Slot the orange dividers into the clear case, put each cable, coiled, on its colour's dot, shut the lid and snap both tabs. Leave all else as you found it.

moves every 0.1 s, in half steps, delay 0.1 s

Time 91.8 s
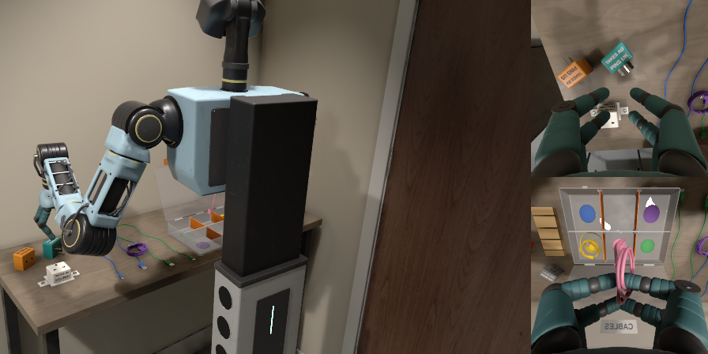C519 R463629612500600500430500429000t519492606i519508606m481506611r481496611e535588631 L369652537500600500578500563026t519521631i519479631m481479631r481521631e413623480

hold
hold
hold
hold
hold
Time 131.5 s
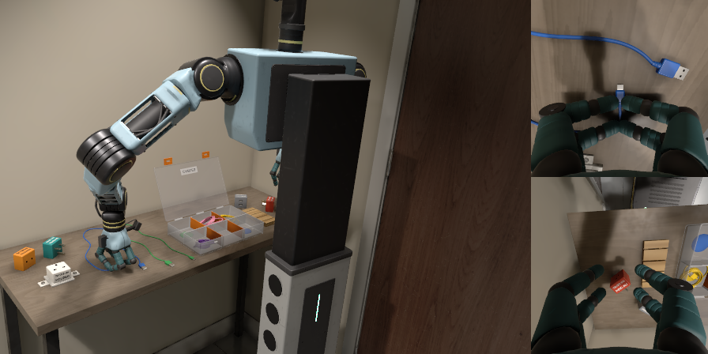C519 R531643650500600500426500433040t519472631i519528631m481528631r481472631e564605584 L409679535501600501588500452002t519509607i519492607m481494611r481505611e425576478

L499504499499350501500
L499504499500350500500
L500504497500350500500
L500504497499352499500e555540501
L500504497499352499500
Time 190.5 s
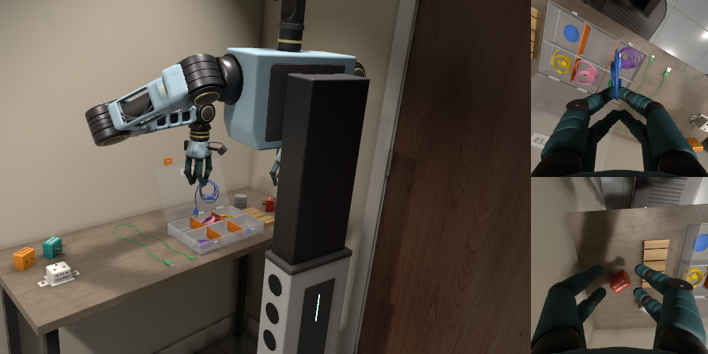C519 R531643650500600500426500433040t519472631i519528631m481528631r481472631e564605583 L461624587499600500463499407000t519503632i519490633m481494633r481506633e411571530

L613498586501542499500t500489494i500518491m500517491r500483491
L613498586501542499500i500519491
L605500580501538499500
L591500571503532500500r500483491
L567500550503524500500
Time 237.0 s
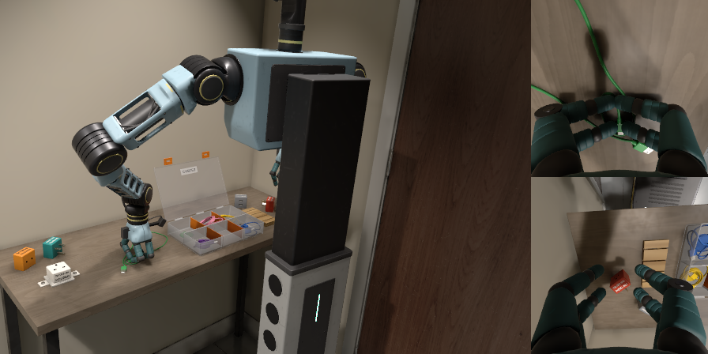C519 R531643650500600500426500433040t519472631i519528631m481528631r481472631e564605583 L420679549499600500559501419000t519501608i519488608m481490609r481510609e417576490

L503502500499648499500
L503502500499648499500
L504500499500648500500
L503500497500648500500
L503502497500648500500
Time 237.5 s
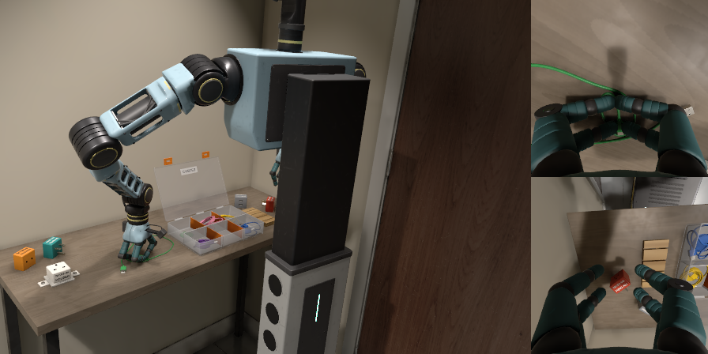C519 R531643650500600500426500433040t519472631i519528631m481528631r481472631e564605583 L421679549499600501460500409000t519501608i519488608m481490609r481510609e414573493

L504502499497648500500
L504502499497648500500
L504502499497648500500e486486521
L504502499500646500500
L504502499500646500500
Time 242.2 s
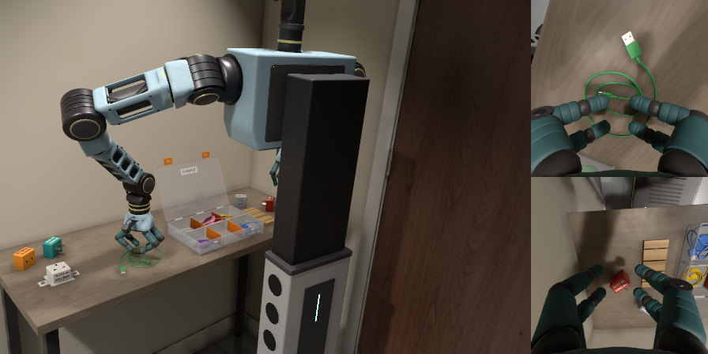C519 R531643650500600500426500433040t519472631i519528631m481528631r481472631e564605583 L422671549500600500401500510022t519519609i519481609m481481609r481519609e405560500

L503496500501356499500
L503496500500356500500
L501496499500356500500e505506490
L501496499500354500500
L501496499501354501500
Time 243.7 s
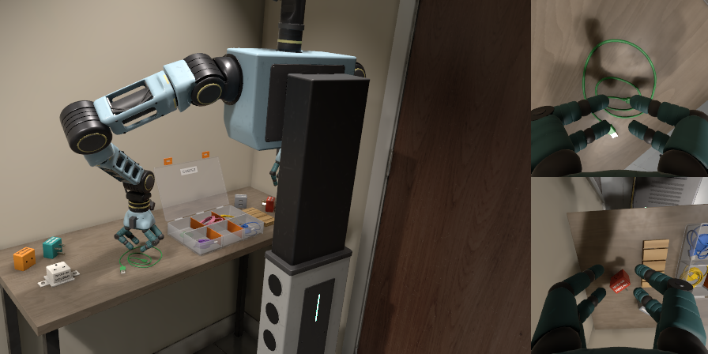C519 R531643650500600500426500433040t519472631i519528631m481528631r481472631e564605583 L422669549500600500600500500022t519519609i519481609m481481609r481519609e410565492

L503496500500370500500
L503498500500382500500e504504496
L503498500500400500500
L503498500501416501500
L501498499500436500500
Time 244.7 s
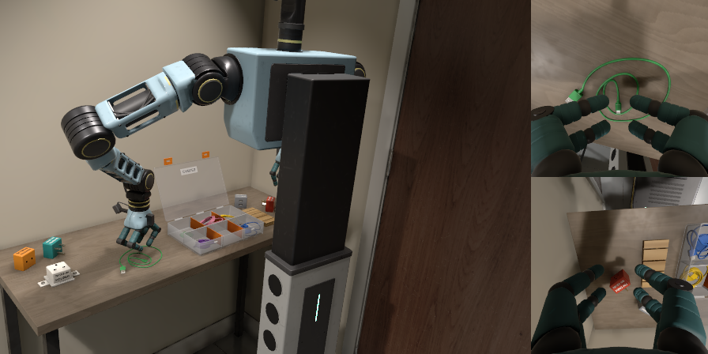C519 R531643650500600500426500433040t519472631i519528631m481528631r481472631e564605583 L422669549500600500541500591022t519519609i519481609m481481609r481519609e411567490

hold
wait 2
L499518499500496500500
L494536497500494500500
L494546497500492500500
L496542498
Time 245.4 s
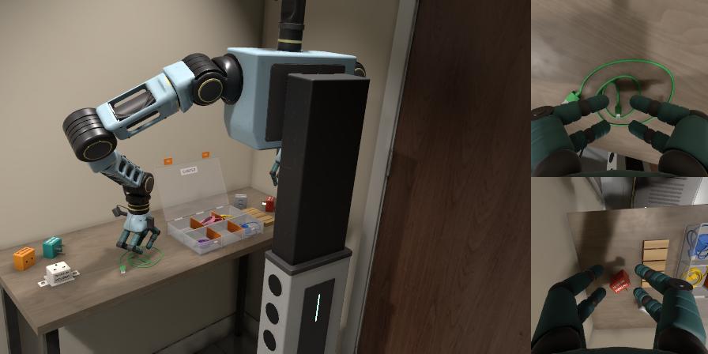C519 R531643650500600500426500433040t519472631i519528631m481528631r481472631e564605583 L421673549500600500538500592022t519519609i519481609m481481609r481519609e412569491

L499536499
L501532499t500495500i500505500m500505500r500495500
L501522499
Lt500495500i500505500m500505500r500495500
Lt500495500i500499500m500505500r500495500
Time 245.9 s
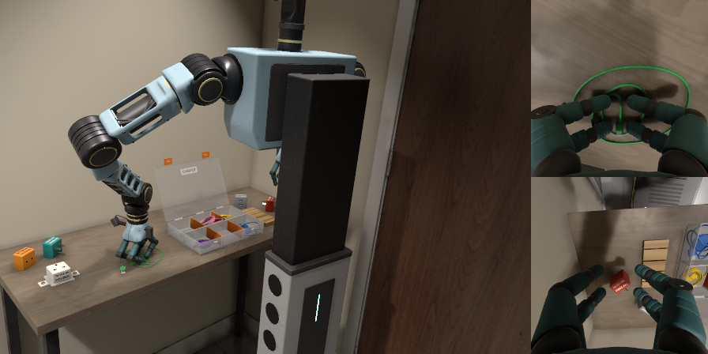C519 R531643650500600500426500433040t519472631i519528631m481528631r481472631e564605583 L421679549500600500537500593014t519514609i519484608m481485609r481515609e414572493

Lt500495500i500499501m500505500r500495500
Lt500495500m500505500r500495500
Lt500495500i500499501m500503500r500495500
Lt500495500m500500499r500500499
Lt500495500r500501499
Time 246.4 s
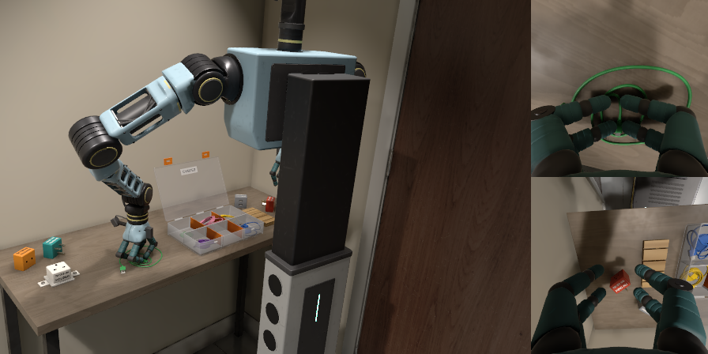C519 R531643650500600500426500433040t519472631i519528631m481528631r481472631e564605583 L421679549500600500537500593008t519506609i519483608m481489610r481510610e414573493

Lt500495500i500499501m500500499
Lr500499500
Lt500498498i500503500m500505498r500495498
L501502499500502500500i500505499m500506497r500494497
L501502499500512500500
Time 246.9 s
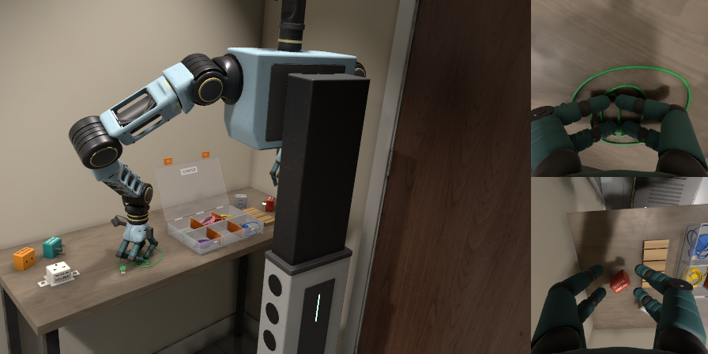C519 R531643650500600500426500433040t519472631i519528631m481528631r481472631e564605583 L421679549500600500537500593005t519503609i519482607m481489609r481510609e414573493

L503502500500524500500
L503502500500542500500
L501502499500558500500e491494508
L500502497500576500500
L500502497500592500500
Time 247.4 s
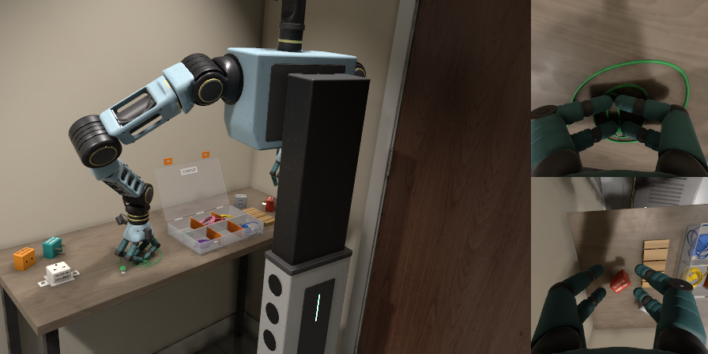C519 R531643650500600500426500433040t519472631i519528631m481528631r481472631e564605583 L421679549500600500559500581002t519503608i519485607m481490608r481510608e413572494

L501502499500610500500
L503502497500624500500t500499499
L501504499500634500500e489488515
L500504497500638500500
L499504499500640500500
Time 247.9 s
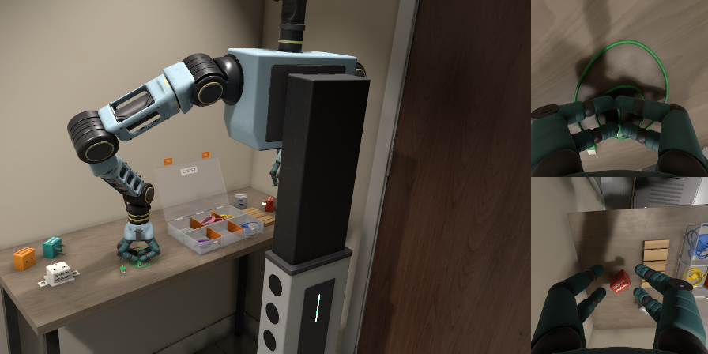C519 R532643650500600500426500433040t519472631i519528631m481528631r481472631e564605583 L422679549500600500600500502000t519502607i519487607m481491607r481509607e411570497

L499502499500642500500
L499502499500642500500
L499502499500642500500e488486516
L499502499501642499500r500496499
L500502500501642499500
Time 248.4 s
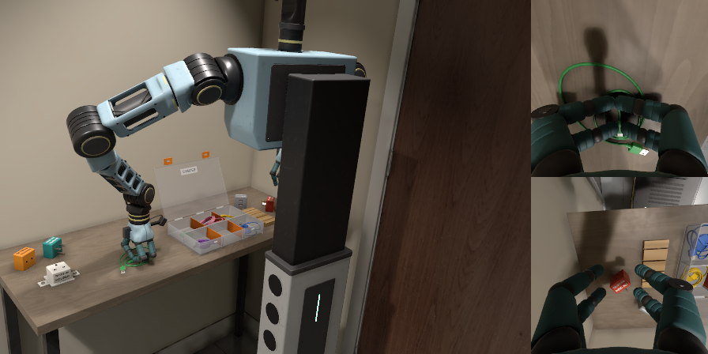C519 R531643650500600500426500433040t519472631i519528631m481528631r481472631e564605583 L422679549499600500555500416000t519502607i519487607m481492607r481509607e409568499

L500502500500642500500
L501504501500642500500
L501504501500642500500e489488526
L503504503499642499500t500499500i500501500m500503499r500495499
L501502501499642499500i500500501r500496499
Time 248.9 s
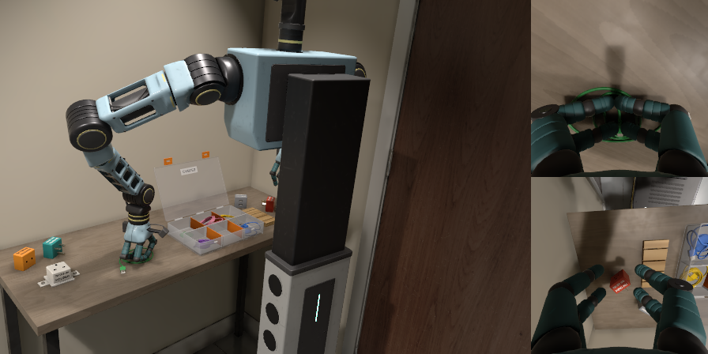C519 R531643650500600500426500433040t519472631i519528631m481528631r481472631e564605583 L421679549499600501468500405000t519502607i519487607m481492607r481509607e407566502

L503502503499642499500i500500501
L503504500500642500500i500501500
L504504502500642500500i500501499r500495499
L506504500499642501500t500498499i500503498m500505498r500494498
L506502500497642500500i500503498r500493497
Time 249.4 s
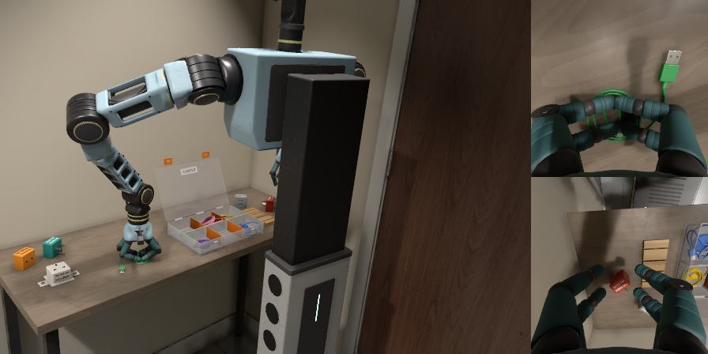C519 R531643650500600500426500433040t519472631i519528631m481528631r481472631e564605583 L421679549500600501403500477000t519501607i519487607m481492607r481509607e405563506

L504502499497642500500t500498498i500503498m500506497e498498518
L504504499497642500500i500504498r500492496
L506504497499642501500t500498498m500507496r500491496e501504507
L506504497499642501500t500499499i500502499m500506497r500493497e501504504
L504504496499640501500t500501501i500498501m500501500r500497500
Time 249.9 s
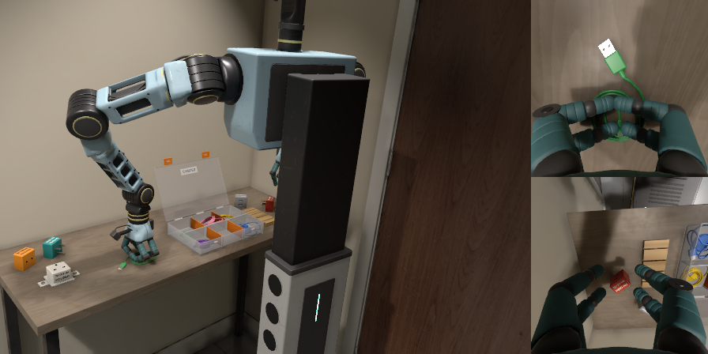C519 R531643650500600500426500433040t519472631i519528631m481528631r481472631e564605583 L421679550500600501429499571000t519500607i519488606m481492608r481509608e404561510

L504504496499634501500
L504504496499624501500t500501501i500498501
L503504494499610501500t500499500i500501500m500503499r500495499
L502504496499592501500t500497498i500505497m500506496r500492496
L500504494499576501500t500496497i500507496m500508495r500490495
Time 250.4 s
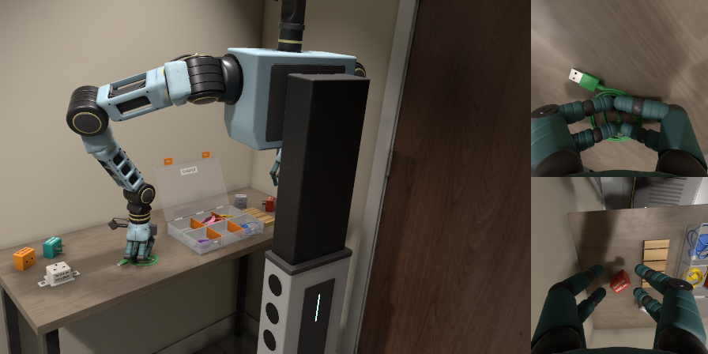C519 R531643650500600500426500433040t519472631i519528631m481528631r481472631e564605583 L422679550500600500511500599000t519501608i519486607m481492608r481509608e404560513

L500504494500558500500i500506496
L500504494500544500500t500500499i500501500m500504498r500494498
L500504494501526501500t500502501i500497501m500502500r500497500
Lt500502501
hold
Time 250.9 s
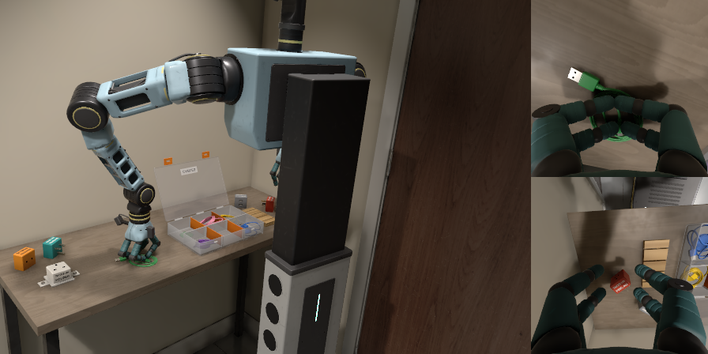C519 R532643650500600500426500433040t519472631i519528631m481528631r481472631e564605583 L422679550500600501545499589000t519502608i519486607m481492608r481509608e403558516

L500504494499502501500t500498499i500502499m500505498r500494498
Lt500496497i500507496m500508495r500490495
Lt500496497m500508494r500490494
Lt500498499i500504498m500507496r500492496
Lt500501501i500498501m500503499r500495499
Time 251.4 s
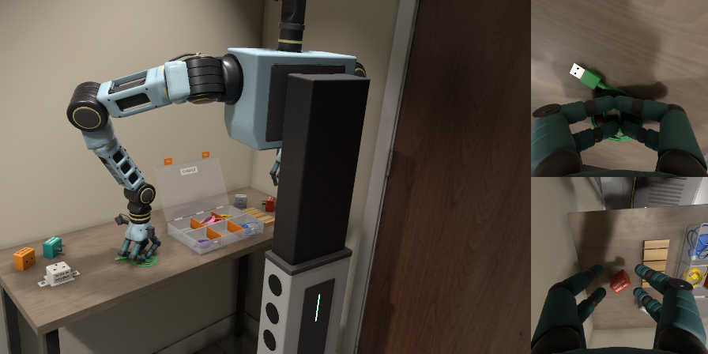C519 R531643650500600500426500433040t519472631i519528631m481528631r481472631e564605583 L422679550500600500545500589000t519500607i519488606m481492608r481509608e403558516

Lt500504501i500497501m500501499r500497499
Lt500511502i500495501m500495500r500503500
Lt500516502i500494502m500490501r500508501
Lt500515501m500489501r500510501
Lt500512501m500492501r500510502
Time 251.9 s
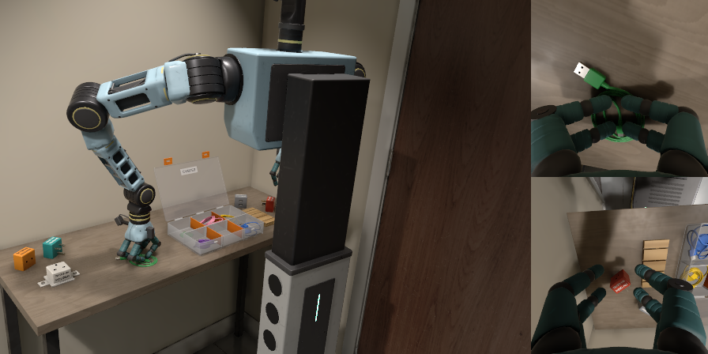C519 R531643650500600500426500433040t519472631i519528631m481528631r481472631e564605583 L422679550500600500545500589014t519513608i519484607m481484609r481515608e403558516

L501502499t500509501r500505501
Lt500507501i500496502
Lt500505502
L501482499i500495503r500499500e497492484
L501456499500498500500t500506502i500497503m500501500r500499499
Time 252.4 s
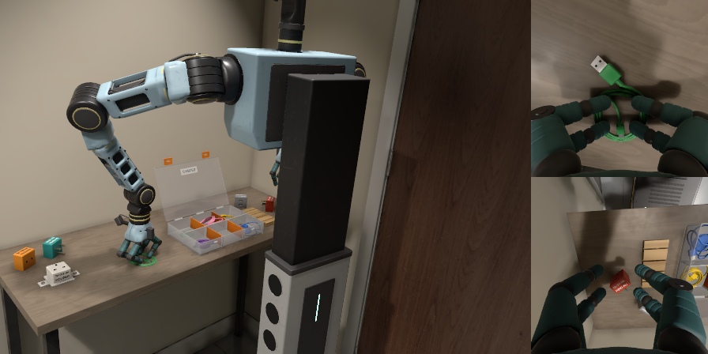C519 R531643650500600500426500433040t519472631i519528631m481528631r481472631e564605583 L422679550499600500545500589021t519520607i519483607m481481609r481520609e403558516

L503442500500486500500t500503501m500499500r500500499
L504446502500470500500t500502501i500497501m500497501r500503501
L507454502500450500500t500501501i500495500m500494501r500506501
L507458505500434500500i500494500m500494501r500506502
L508454506501416499500e504492453
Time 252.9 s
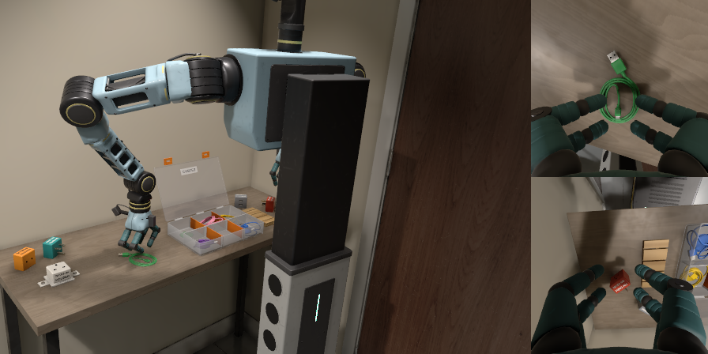C519 R531643650500600500426500433040t519472631i519528631m481528631r481472631e564605583 L422669550499600500528500596032t519525610i519477610m481477610r481522609e402554509

L508448506501402499500e507494451
L508444506500396500500
L508446506500400500500r500501500
L508452506500410500500
L507460505500424500500
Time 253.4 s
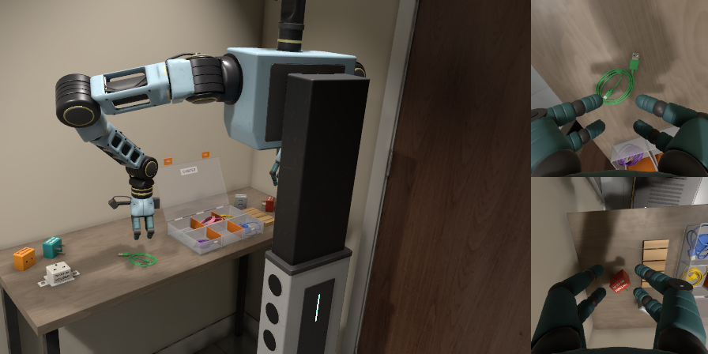C519 R531643650500600500426500433040t519472631i519528631m481528631r481472631e564605583 L424657551500600500455499589035t519525610i519474610m481474610r481526610e403551499

L506468503500440500500
L506476503500456500500
L506484500500472500500
hold
hold
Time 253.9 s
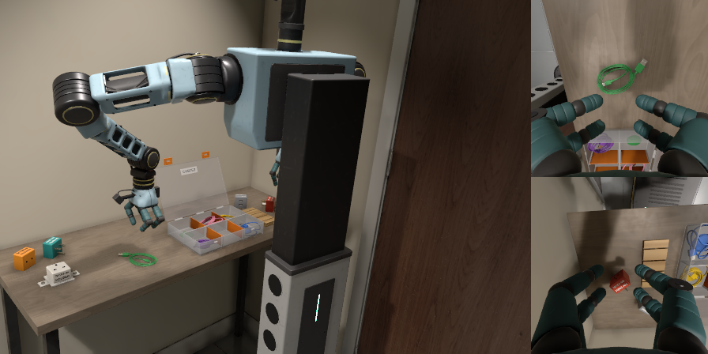C519 R531643650500600500426500433040t519472631i519528631m481528631r481472631e564605583 L424653552500600500429499570035t519525610i519474610m481474610r481526610e403550496

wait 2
Lt500503504i500497504m500497504r500503504
Lt500513514i500487514m500487514r500513514
Lt500526519i500473520m500472520r500528520
Lt500534516i500469517m500469517r500531517
Lt500527507i500475509m500474509r500525509
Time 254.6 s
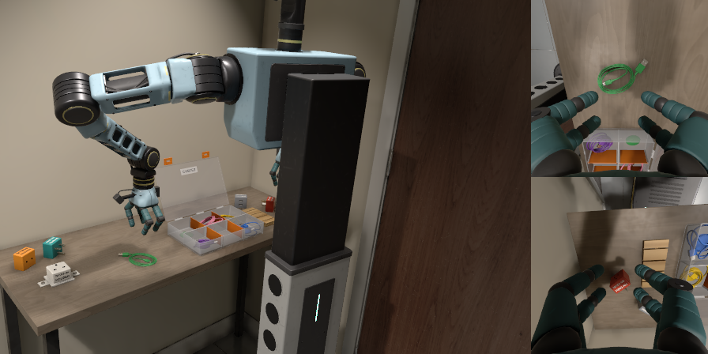C519 R531643650500600500426500433040t519472631i519528631m481528631r481472631e564605583 L424653552500600500429500570060t519539624i519462623m481463622r481538623e403550496

Li500483502m500483503r500517502
Lm500491500
hold
Lt500498501i500502500m500502500r500499500
Lt500487500i500512500m500512500r500488500
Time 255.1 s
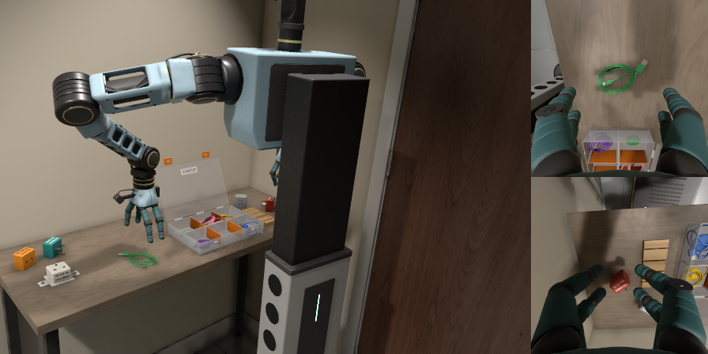C519 R531643650500600500426500433040t519472631i519528631m481528631r481472631e564605583 L424653552500600500429500570112t519566631i519434631m481435631r481566631e403550496

hold
Lt500490499i500511499m500511499r500490499
Lt500489499i500510499m500510499r500491499
Lt500488500i500511500m500511500r500490500
Lt500487500i500512500m500512500r500489500
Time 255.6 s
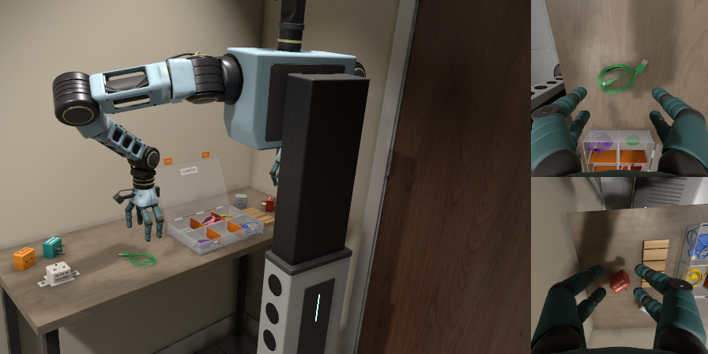C519 R531643650500600500426500433040t519472631i519528631m481528631r481472631e564605583 L424653552500600500429500570082t519548631i519450631m481450631r481551631e403550496

Lt500487500i500513500m500512500r500488500
Lt500488500i500512500m500512500r500489500
Lt500488500i500512500m500512500r500489500
Lt500488500i500512500m500512500r500488500
Lt500493500i500512500m500512500r500488500
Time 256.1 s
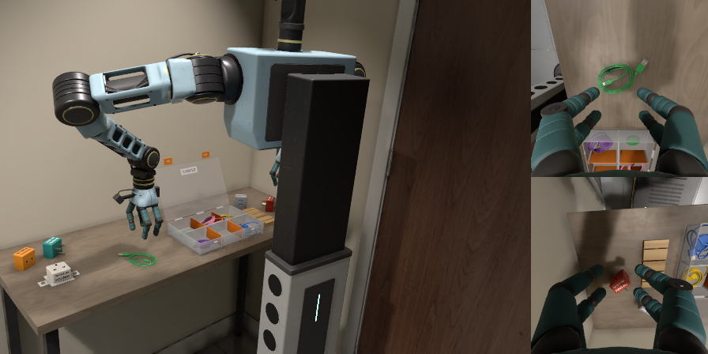C519 R531643650500600500426500433040t519472631i519528631m481528631r481472631e564605583 L424653552500600500429500570045t519529631i519467631m481467631r481535631e403550496

Lt500495500i500505500m500505500r500488500
Lt500497500i500505500m500506500r500494500
Li500504500m500504500r500494500
Lt500497499i500506498m500507498r500495498
Lt500499500i500501500m500502500r500498500
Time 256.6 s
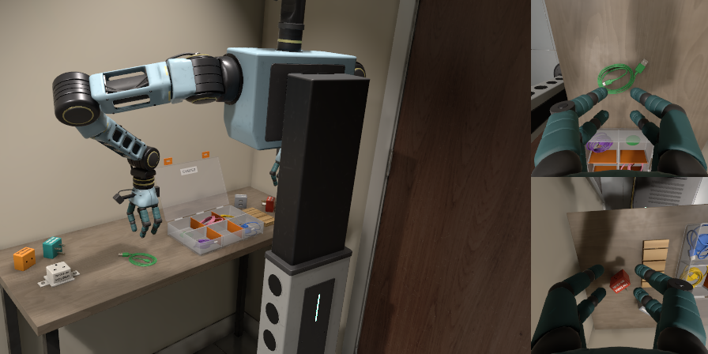C519 R531643650500600500426500433040t519472631i519528631m481528631r481472631e564605583 L424653552500600500429500570027t519521631i519478631m481478631r481522631e403550496

Li500501500
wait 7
L503502497500500497500t500502500i500499500m500499500r500501500
L508514490502500490500t500506500i500494500m500495500r500505500
L514530482505500482500
L518542475508498474500
L521548473509498471500i500498500
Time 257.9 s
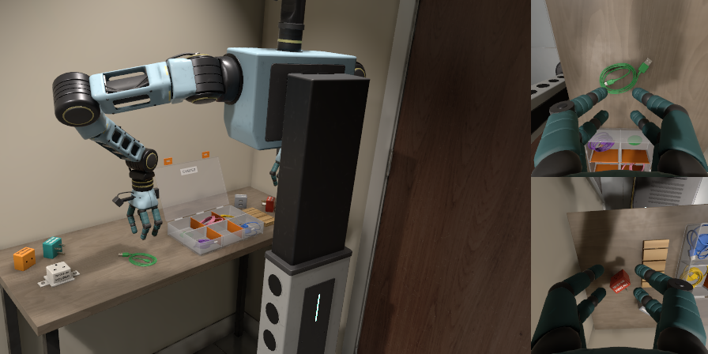C519 R531643650500600500426500433040t519472631i519528631m481528631r481472631e564605583 L426656550506600502429503570035t519526631i519475631m481475631r481525631e404551495

L520550471510498469500
L520550474510498472500
L515548478508498476500
L511544485505498485500
L508538490
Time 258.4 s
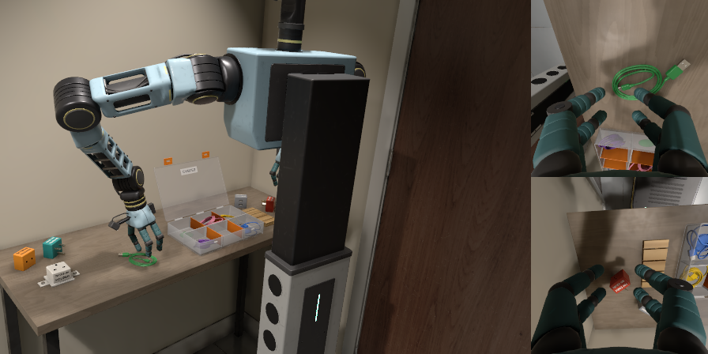C519 R531643650500600500426500433040t519472631i519528631m481528631r481472631e564605583 L430666545526596508430513570037t519527631i519474631m481474631r481526631e404554495

L510534491
L522522480
L536510465500500500500
L546502456
L554502449499500499500
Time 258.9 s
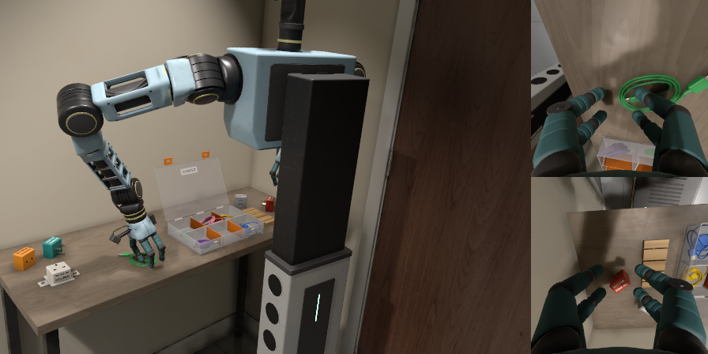C519 R531643650500600500426500433040t519472631i519528631m481528631r481472631e564605583 L434671542528596509430514570038t519527631i519474631m481474631r481526631e405556495

L555500448
L554500446
L552500447497500497500t500499501
L551500452
L546500456497500497500t500498501
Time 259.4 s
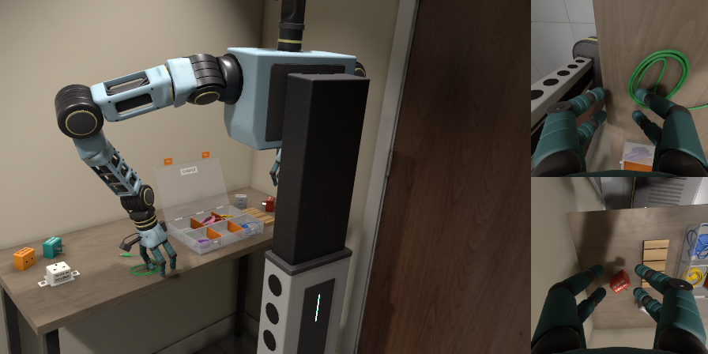C519 R531643650500600500426500433040t519472631i519528631m481528631r481472631e564605583 L444671531528596508430515570038t518528631i519474631m481474631r481526631e407555489

L539502462497500497500
L534502466
L531502469497500497500t500499500
L522502477
L515502487t501499499
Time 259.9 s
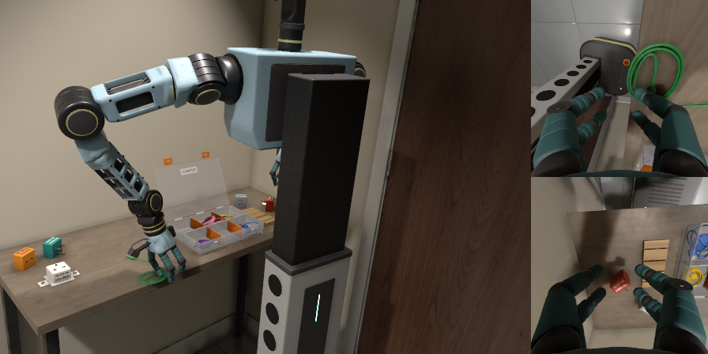C519 R531643650500600500426500433040t519472631i519528631m481528631r481472631e564605583 L451671524529595507430516570037t518526632i519474631m481474631r481526631e408556487

hold
hold
Lt500501500
hold
hold
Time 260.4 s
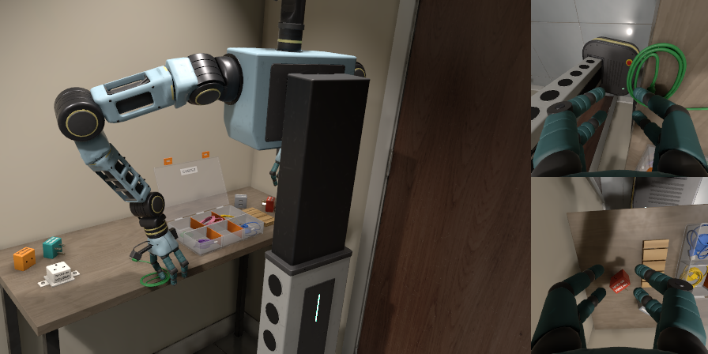C519 R531643650500600500426500433040t519472631i519528631m481528631r481472631e564605583 L452672523530595507430517570036t519526631i519474631m481474631r481526631e408556487

L500498500503500503500
L497498503507500507500
L497500503515500513500
L500504503520500519500
L501508499527500527500
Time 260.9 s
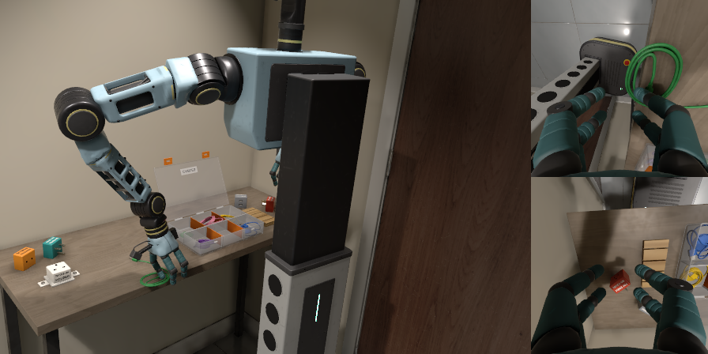C519 R531643650500600500426500433040t519472631i519528631m481528631r481472631e564605583 L451672524526596511430511570037t519526631i519474631m481474631r481526631e409556485

L504510496537500534500
L504514496543500542500
L504516496549500545500
L506516497550500546500e532554487
L507516499551500548500t499501501
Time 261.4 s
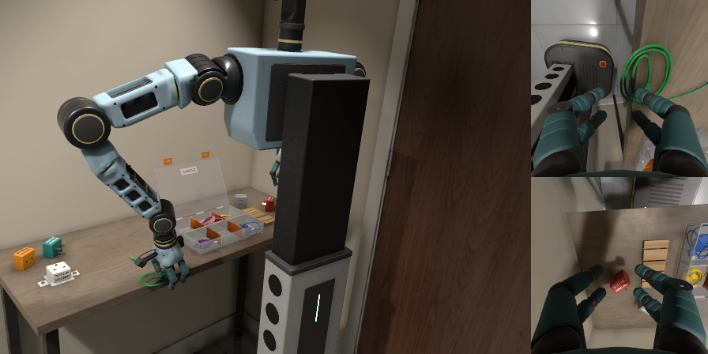C519 R531643650500600500426500433040t519472631i519528631m481528631r481472631e564605583 L451674524503594533432478570037t519526631i519473631m481474631r481526631e413560480

L508516500551500548500
L508516500549498548500
L509514498545498543500t500499500
L507512499538498539500
L506510497530500530500
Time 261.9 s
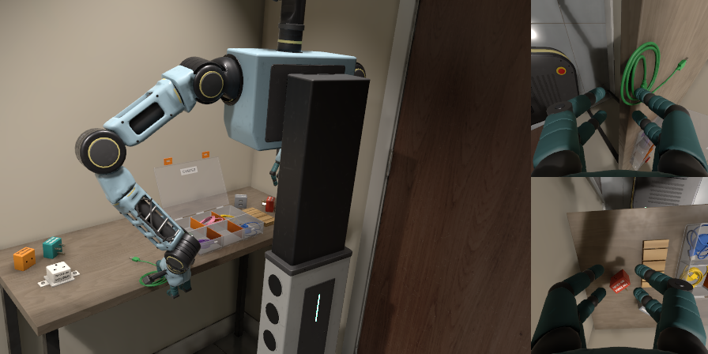C519 R531643650500600500426500433040t519472631i519528631m481528631r481472631e564605584 L451677524475574563446435554038t518527632i519473631m481474631r481527631e422574480

L504508499523500525500t500496499i500502500m500503499r500497499
L503504500515500516500t500494499i500505500m500506499r500494499
L498496504m500505500r500494500
L497492506t500495500i500505500m500504500
L496490504t500496500i500505500m500504500r500496500
